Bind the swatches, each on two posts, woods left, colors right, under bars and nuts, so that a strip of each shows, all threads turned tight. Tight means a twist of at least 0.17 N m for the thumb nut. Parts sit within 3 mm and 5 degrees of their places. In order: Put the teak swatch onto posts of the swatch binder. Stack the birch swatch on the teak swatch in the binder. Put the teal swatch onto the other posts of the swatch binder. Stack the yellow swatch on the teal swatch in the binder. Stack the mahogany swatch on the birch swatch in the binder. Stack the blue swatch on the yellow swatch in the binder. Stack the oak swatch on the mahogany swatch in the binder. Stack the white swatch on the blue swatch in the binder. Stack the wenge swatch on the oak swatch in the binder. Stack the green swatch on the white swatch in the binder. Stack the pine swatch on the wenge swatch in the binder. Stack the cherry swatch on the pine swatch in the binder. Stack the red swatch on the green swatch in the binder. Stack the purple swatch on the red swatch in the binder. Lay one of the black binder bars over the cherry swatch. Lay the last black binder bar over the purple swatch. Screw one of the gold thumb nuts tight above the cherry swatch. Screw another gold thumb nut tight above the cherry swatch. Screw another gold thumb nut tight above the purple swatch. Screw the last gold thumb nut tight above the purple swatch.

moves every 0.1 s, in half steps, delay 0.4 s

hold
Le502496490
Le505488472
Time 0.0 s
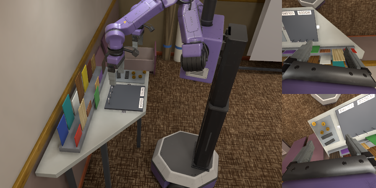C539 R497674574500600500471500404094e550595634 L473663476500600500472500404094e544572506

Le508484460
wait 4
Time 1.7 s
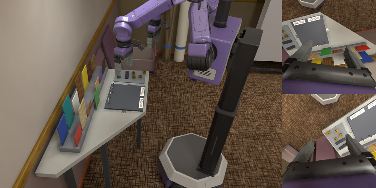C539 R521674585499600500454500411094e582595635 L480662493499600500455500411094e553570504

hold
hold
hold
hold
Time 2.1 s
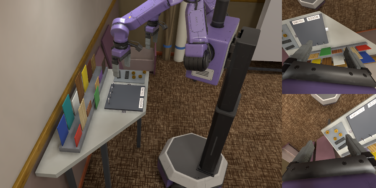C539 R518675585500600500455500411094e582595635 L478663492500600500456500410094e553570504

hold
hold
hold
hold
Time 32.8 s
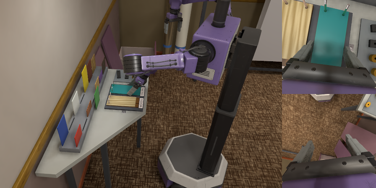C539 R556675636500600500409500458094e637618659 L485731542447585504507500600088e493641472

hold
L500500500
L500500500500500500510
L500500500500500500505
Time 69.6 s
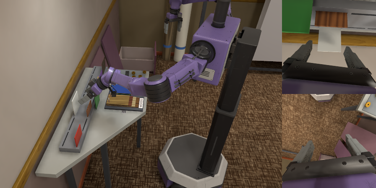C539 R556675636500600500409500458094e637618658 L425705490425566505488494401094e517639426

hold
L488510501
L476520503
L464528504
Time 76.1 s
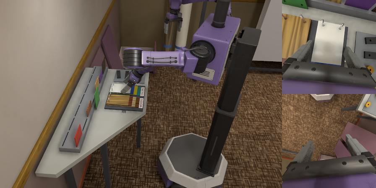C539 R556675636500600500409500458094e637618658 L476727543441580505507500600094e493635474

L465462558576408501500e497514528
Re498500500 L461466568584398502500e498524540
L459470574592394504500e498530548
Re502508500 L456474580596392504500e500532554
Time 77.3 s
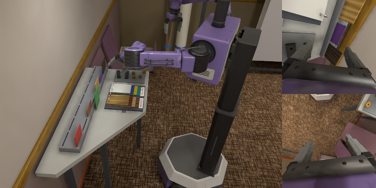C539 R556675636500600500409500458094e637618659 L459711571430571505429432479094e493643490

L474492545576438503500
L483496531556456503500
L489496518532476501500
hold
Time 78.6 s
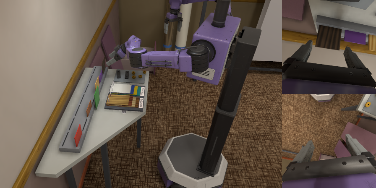C539 R556675636500600500409500458094e637617659 L448708590423563505493500400094e498652506

L472520503
L484512501
L492508500500500500488
L496504500
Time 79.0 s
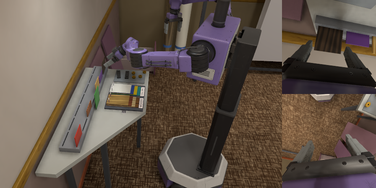C539 R556675636500600500409500458094e637618659 L444712591423563505493500400094e499654508

hold
hold
L498498500
L498488500500500500492
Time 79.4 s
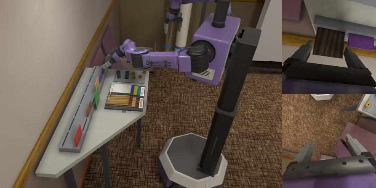C539 R556675636500600500409500458094e637618659 L440714591423563505493500400089e501655510

L498472500
L500446500
L502428498500500500500e487472485
L514422499494504496500e487468483
L528430493482510489500e489472483
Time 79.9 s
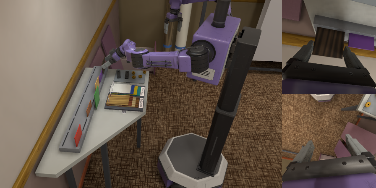C539 R556675636500600500409500458094e637618659 L440714591423564505493500400088e501655510

L543444480462528488500e485468475
L552460460443546487500
L555476436422570488500
L558492413408586490500e476466421
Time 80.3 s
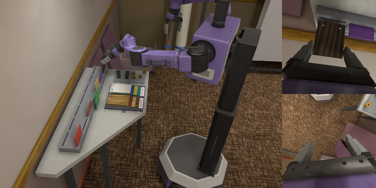C539 R556675636500600500409500458094e637618659 L440704591423564505492499400088e499651508

Re498498498 L557506390400598492500e475472399
L558518374398604493500e481476383
L554532360400608494500e490482373
L553538352400610496500e500488368
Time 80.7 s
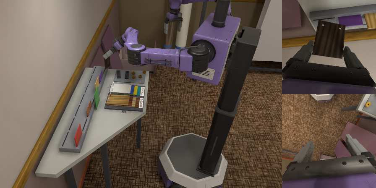C539 R556675636500600500409500458094e637617659 L448696586429570504469474409088e495645501

L551546348402612498500e510488360
L549554346404614498500e522494361
L547558350406616500500e534498365
R500498500 L543558356406616500500e544504370
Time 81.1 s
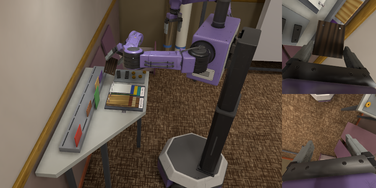C539 R556675636500600500409500458094e637618658 L458698567434575503429438467088e492641483

L538558368410614500500e549502384
L533556381414610500500e553506398
L526550403424598499500e548504418
L519540425438582499500e543508436
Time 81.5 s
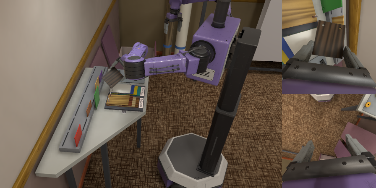C539 R556675636500600500409500458094e637618658 L466706542437578504434444550088e495639460

L512526454460552500500e526504463
L507514478480526499500
L502504494
hold
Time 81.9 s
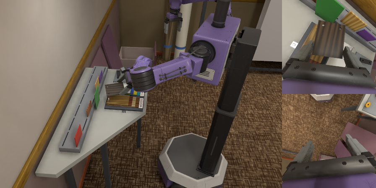C539 R556674636500600500409500458094e637617658 L472715521440580504484483597088e504640441

hold
hold
L500502500
L500504500
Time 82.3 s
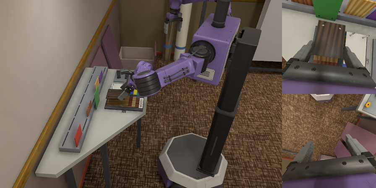C539 R556674636500600500409500458094e637617658 L474718516441581504507500600088e507640436

L500508500500502500500
L500512500
L500518500
L500522500
L498528500
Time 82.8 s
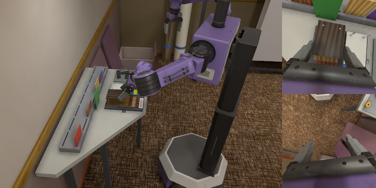C539 R556674636500600500409500458094e637617658 L474719516441581504507500600088e507640437

L500532500
L502532500
L500526498
L500516500
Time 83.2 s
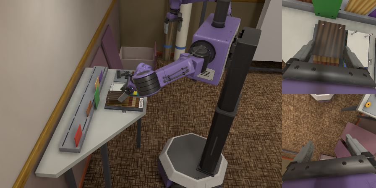C539 R556674636500600500409500458094e637617658 L474722516441581504508500600088e507641437

hold
hold
hold
L500500500500500500510
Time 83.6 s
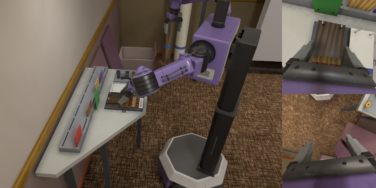C539 R556674636500600500409500458094e637617658 L474727515441581504508500600088e505642439

hold
hold
hold
L500498500
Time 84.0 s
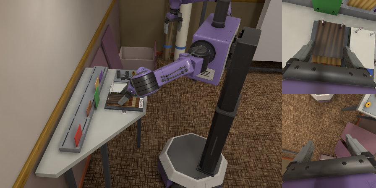C539 R556674636500600500409500458094e637617658 L474727516441581504508500600089e505642439

L500488500
L500476500502496500500
L496466498512484501500
L490462498524468501500
L482462495542446502500
L476464493556428503500
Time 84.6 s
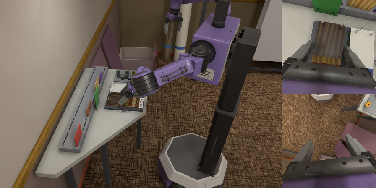C539 R556674636500600500409500458094e637617658 L474726516441581504508500600094e505642439

L470466493570412503500
L466470492580402504500e515508483
L462472492588394504500e513510485
L460476492594392502500e513508485
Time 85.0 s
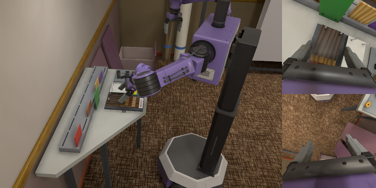C539 R556674636500600500409500458094e637617658 L472720515440580505487485598094e507641437

L456476492598392502500e511506488
L456480492600392504500e509506488
L454482490602394505500
L458484490604396505500
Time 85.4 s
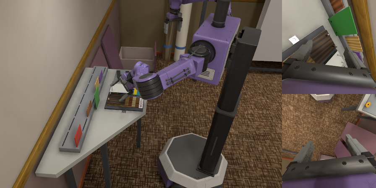C539 R556674636500600500409500458094e637617658 L466715514435576505441446560094e509642434

L458486492606398503500
L460486492606402503500
L464490494602410503500
L468490493594418502500
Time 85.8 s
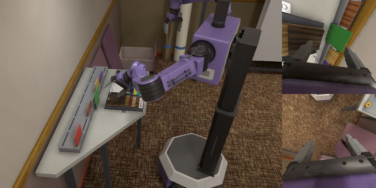C539 R556674636500600500409500458094e637617658 L459712512430571505430432479094e511643432

L474492495582430502500
L480494495566444501500
L486498497542466502500
L494498500522484501500
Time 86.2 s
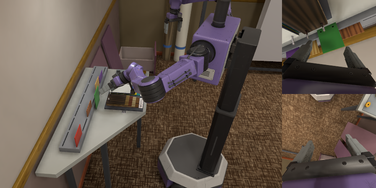C539 R556674636500600500409500458094e637617658 L452710511425566506463465414094e512644432

hold
hold
hold
L488510501
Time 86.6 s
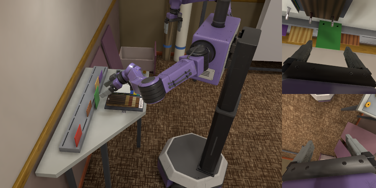C539 R556674636500600500409500458094e637617658 L449709510423563505492499400094e512645431

L476522503
L466532504
L462534504
L466528504
L474522503e491514514
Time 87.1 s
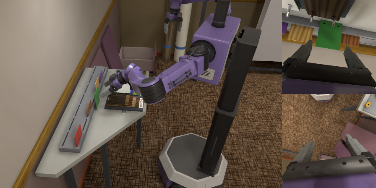C539 R556674636500600500409500458094e637617658 L448709510423563506493501400094e512645431

L484512501
L490508500500500500488
hold
hold
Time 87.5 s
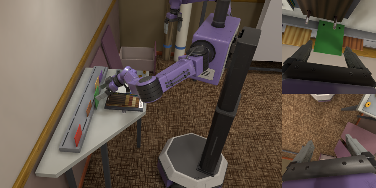C539 R556674636500600500409500458094e637617658 L442714511423563506493500400094e509646435

hold
L500500500500500500492
L500488500
L500472500
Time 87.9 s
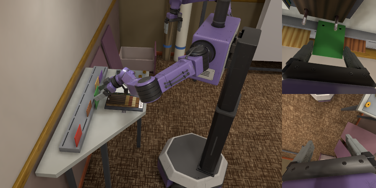C539 R556674636500600500409500458094e637617658 L440716511423563506493500400088e509647436

L500446500
L502428502498502500500
L506422506484512501500
L511430513466528502500
L521448521444546501500
L529464529426562503500
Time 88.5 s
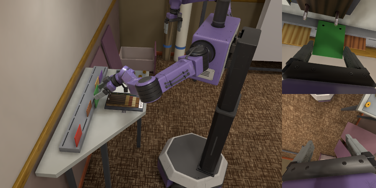C539 R556674636500600500409500458094e637617658 L440712511423563506493500400088e509646435

L536482538412576502500
L542496544402588504500
L550510550396594503500e477496529
L554518552394598503500e472500541
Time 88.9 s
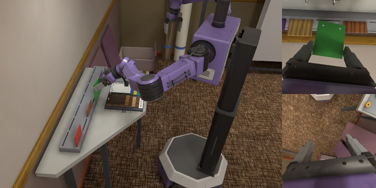C539 R556674636500600500409500458094e637617658 L442701513423564506480485403088e510643433

L560528555392600501500
L564536557394600499500
L566542557394602499500
L566546557398604497500e465492568
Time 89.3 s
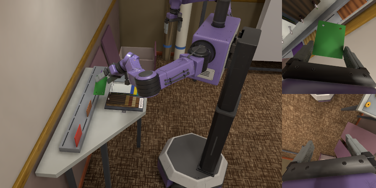C539 R556674636500600500409500458094e637617658 L448699520426566508442441444088e507640437

L564548553400604496500e467492571
L564548551406604496500e471494573
L560548545412598494500e473494571
L552542540422592494500
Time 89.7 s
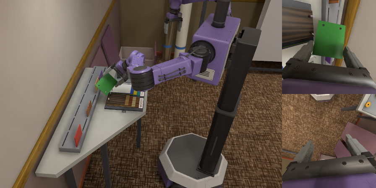C539 R556674636500600500409500458094e637617658 L459704529430571507432431525088e501640446

L543536534436578495500
L535528526450562496500
L521518515470538497500
L512508507
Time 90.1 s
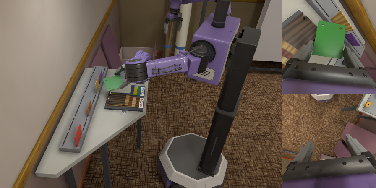C539 R556675636500600500409500458094e637617658 L469712538436577506467466588088e496638458

L504502502496506500500
hold
hold
L498502500
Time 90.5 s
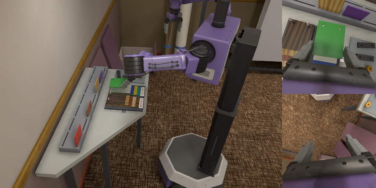C539 R556674636500600500409500458094e637617658 L475718543441580504504498600088e494637466

L498504498
L498508498498500500500
L500512498
L500518500e498512504
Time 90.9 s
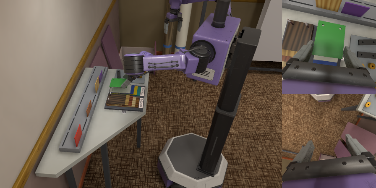C539 R556674636500600500409500458094e637617658 L476718543441581505507499600088e494637467

L500524500e500516502
L500528500e500522504
L500532500e500520508
L500530500
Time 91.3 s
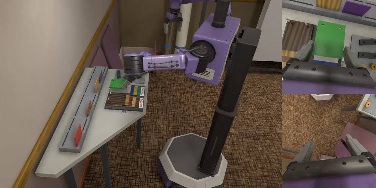C539 R556674636500600500409500458094e637617658 L476719543441581504507500600088e493637467

L500526500
L500518500
hold
hold
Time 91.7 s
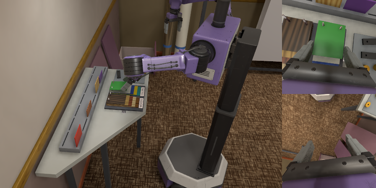C539 R556674636500600500409500458094e637617658 L476724543441581504507500600088e493640468

hold
L500498500500500500510
L500498500500500500505
hold
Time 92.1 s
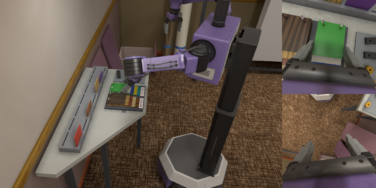C539 R556675636500600500409500458094e637617658 L476727543441581504507500600088e493642469

L500488498
L500476498502498500500
L494466498512484501500
L490462500524468501500
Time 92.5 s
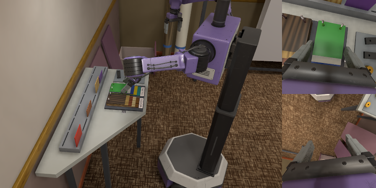C539 R556674636500600500409500458094e637617658 L476727543441581504507500600093e493642469

L480462497542446500500e505502478
L472462497556428501500e505504472
L464464494570412501500e507514472
L460466494580400502500e507514474
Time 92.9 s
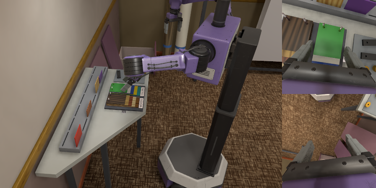C539 R556674636500600500409500458094e637617658 L475723543441580504503497600093e493640468

Re500504502 L454470492588394502500e505516474
L452474492594390502500e507516476
L448478492596390502500e507518478
L446480494598390502500e507522480
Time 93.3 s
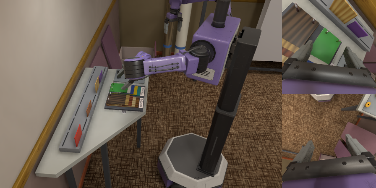C539 R556674636500600500409500458094e637617658 L471717542438579504463466586093e494641464

L444484493600392503500e509528482
L446488492602394505500
L446492492604398505500
L450496494604402505500
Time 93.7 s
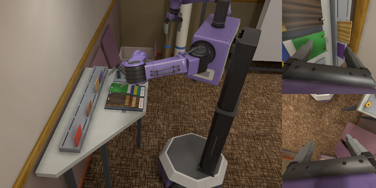C539 R556675636500600500409500458094e637618658 L462713541434575505427434520093e495643460

L454498494600408504500
L458500496594416504500e506528496
L464502496580430504500e506528498
L472504497564446503500e506524496
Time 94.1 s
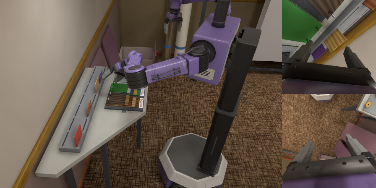C539 R556674636500600500409500458094e637618659 L453711540429570505442445440093e497648457

L482502497540466502500e504516498
hold
hold
hold
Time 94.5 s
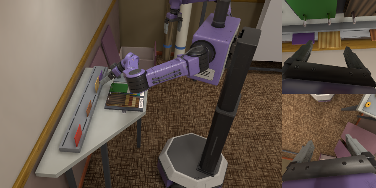C539 R556675636500600500409500458094e637618659 L446711539424565505482487402093e498652456

hold
L490510502
L478520503502500500500
L466530504
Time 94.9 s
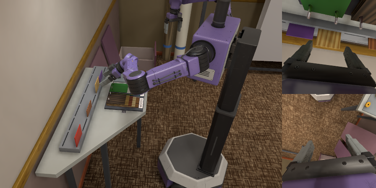C539 R556674636500600500409500458094e637618658 L445711539423564505493500400093e498654456

L462532506
L468528505
L474522503
L484514501
L490506502500502500489
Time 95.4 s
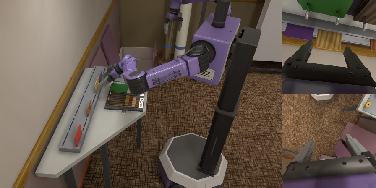C539 R556674636500600500409500458094e637618658 L442714539423564505493500400093e498655457

L496502502
hold
hold
L498498500500500502492
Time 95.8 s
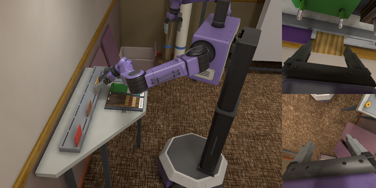C539 R556674636500600500409500458094e637618658 L437718540423564505493500400093e498656460

L498486500
L498470500
L498446500
L500430498498502502500
L504424496486512501500e501472480
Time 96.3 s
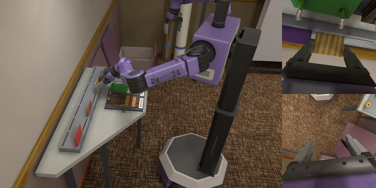C539 R556674636500600500409500458094e637618658 L436718540423564506493500400088e497656460

L513430489468526501500e503472476
L523446483446546498500
L531462477428562499500
L539480472412576498500
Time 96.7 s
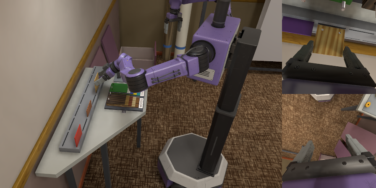C539 R556674636500600500409500458094e637618658 L436709540423564506492499400088e497653458

L547494468404586498500
L552508464398594497500e514478465
L556518460396598497500e516484465
L558528459396602497500e518486461
